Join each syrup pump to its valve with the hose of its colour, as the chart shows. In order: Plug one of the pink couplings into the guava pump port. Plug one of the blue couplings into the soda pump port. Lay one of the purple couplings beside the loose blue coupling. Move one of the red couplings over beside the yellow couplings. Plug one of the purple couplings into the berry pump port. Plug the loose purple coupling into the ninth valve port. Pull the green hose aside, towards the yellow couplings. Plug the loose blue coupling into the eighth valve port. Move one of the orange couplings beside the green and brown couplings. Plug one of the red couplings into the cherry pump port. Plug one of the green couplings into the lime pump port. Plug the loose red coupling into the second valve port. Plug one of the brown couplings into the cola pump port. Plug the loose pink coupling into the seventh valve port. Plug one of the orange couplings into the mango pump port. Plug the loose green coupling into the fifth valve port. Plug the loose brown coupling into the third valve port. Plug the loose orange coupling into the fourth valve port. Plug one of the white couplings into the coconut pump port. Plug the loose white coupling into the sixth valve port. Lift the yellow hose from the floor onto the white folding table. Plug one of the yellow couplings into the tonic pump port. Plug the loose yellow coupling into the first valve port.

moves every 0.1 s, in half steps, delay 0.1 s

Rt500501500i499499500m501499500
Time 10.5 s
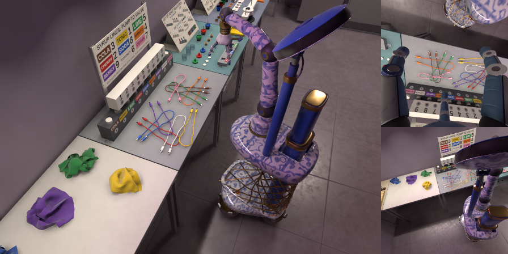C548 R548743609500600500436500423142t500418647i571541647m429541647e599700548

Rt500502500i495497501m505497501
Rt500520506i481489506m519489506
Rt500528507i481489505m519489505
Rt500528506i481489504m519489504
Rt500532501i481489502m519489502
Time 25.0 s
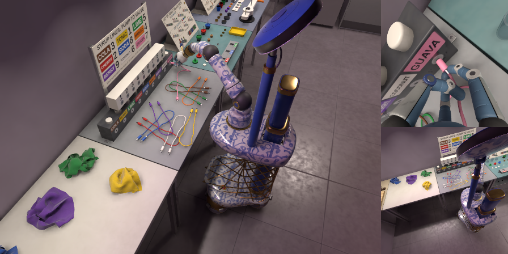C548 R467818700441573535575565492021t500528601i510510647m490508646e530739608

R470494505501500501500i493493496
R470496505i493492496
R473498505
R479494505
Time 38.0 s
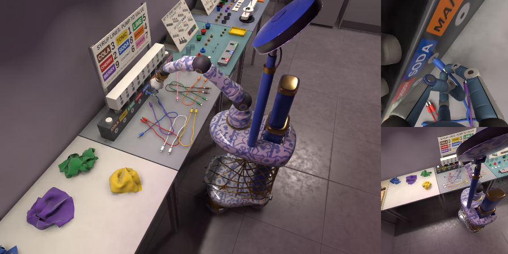C548 R432819613454588515583548473016t500528600i509505645m491504646e515724558

R475496509
R478498509t500500502
R481496509
R485494508t500500499
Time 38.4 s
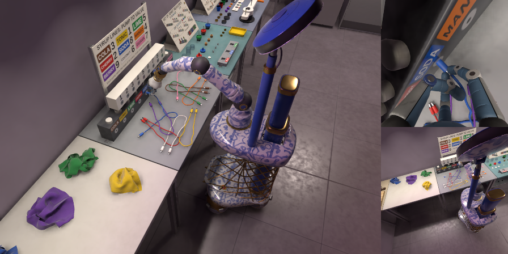C548 R429818614454588515584548473020t500528601i508510646m491508646e513726559

R485494505
R487494505
R487494505
R490494505
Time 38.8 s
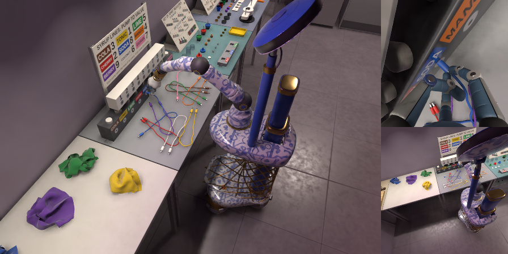C548 R428817614455588514584548473023t500528600i508513646m491511647e513726559

R501502499
R513508495
R518510492
R518508492
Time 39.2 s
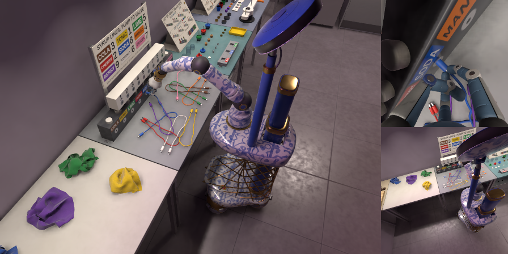C548 R430818614454588515583548473017t500528600i508508646m491506646e514725559

R514504494500498500500t500501502i486496492m512499494
Rt500500501i487500494m512503495
Rt500500499
Rt500499499
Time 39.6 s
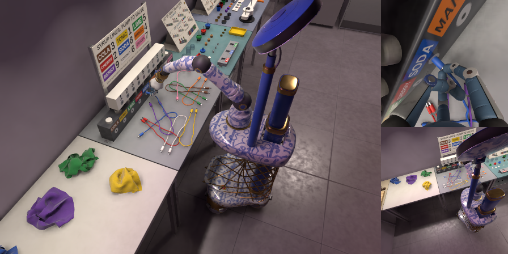C548 R432819613453587515583549474014t500528601i508501644m492499644e515723559

Ri506504501m492505501
Rt500500501i508505500m492504500
Ri508504499m492504499
Rt500501502i509506501m491505501
Ri504504502m497505502
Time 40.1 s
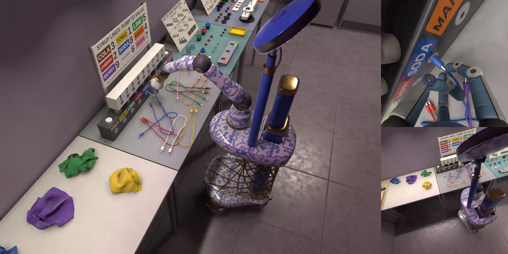C548 R432819613453587515583549474022t500528601i513504644m486503644e516723559

Ri500503502m500504502
Ri498501502m503502502
Rt500500498
Rt500499498
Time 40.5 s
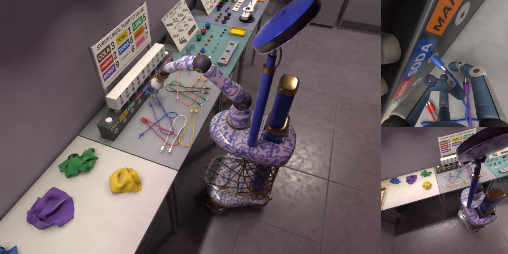C548 R432819613453587515583549474028t500528602i516509646m484508646e516723559

Ri499500500m501500500
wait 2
R503494500t500500501
R508486497t500501501
R518474492t500501502
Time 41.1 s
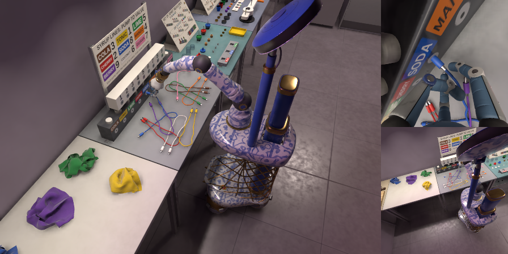C548 R432818613453587515583549474026t500528601i515509647m485508647e516723559

R525466488500496500500
R531460485500486500500
R532462483500474500500
R528468482499458499500
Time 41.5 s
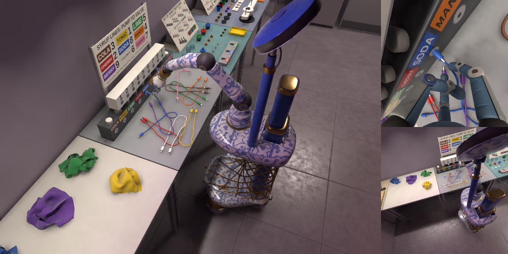C548 R437812610453587513584549478027t500529602i515509647m485508647e522718557

R522478482499444499500
R515488484497430500500
R509496484499418501500
R509498484499412501500
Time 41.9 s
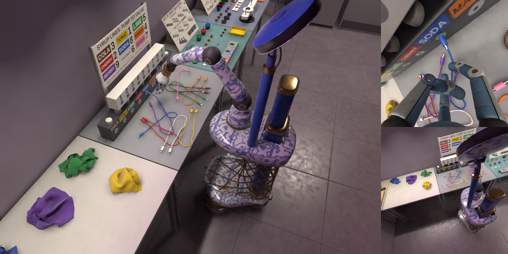C548 R442807606451587495587549510027t500529603i515509647m485508647e528714565

R512500481497412500500e475530548
R516498480497410500500e470536544
R518498478496410502500e469540542
R518498481496410502500
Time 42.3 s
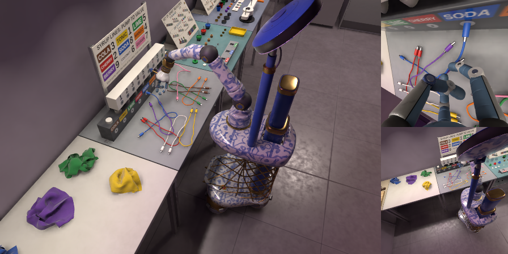C548 R445807601464587467563549560027t500529602i515509647m485508647e525719574

R514500483496410499500
R512500481497410497500
R512500481497412500500
R516498480497412500500
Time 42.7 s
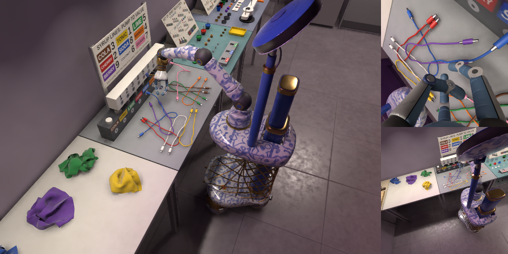C548 R449806597491587451514550585027t500529603i515509647m485508647e517729581

R520498478497410497500
R523496475497412497500
R525496474499412499500
R522496477499410499500
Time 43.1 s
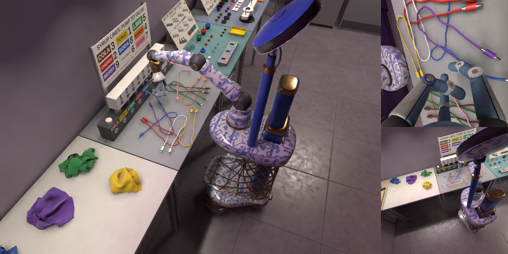C548 R454805592523586454461551577027t500529602i515509647m485508647e510738582

R515498478500412497500
R505502483500412497500
R497504486500410497500
R484506491500412497500
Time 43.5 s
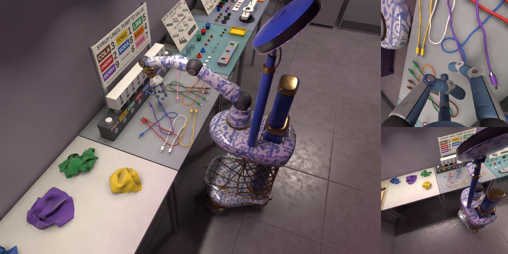C548 R458805589546586477423551538027t500529603i515509647m485508647e505741575

R476508494501412499500
R469512498501412499500
R463512501501410499500
R456514503501410499500
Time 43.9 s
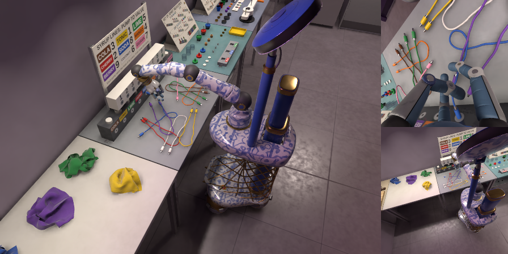C548 R453807589551585513418552478027t500529603i515509647m485508647e500745565

R453514503503410500500
R453514503503410500500
R456514503501410501500
R462514500501410501500
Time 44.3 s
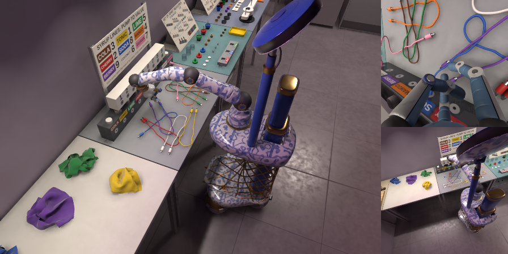C548 R444810590537585539443553438027t500529602i515509647m485508647e501743559

R469512498501412501500
R479514494501412501500
R484516493500416503500
R491520492499428501500
